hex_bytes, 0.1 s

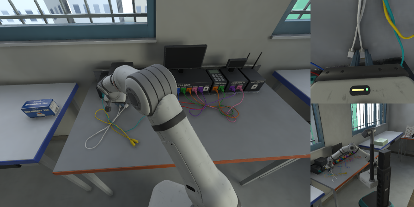R -214 589 561, 3 94 34, -100 0 8, 15. Base. Head 17 46. Camera 604, 0 72 70, 100 0 0

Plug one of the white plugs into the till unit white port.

7C77BE759800800800FFF800800800800800
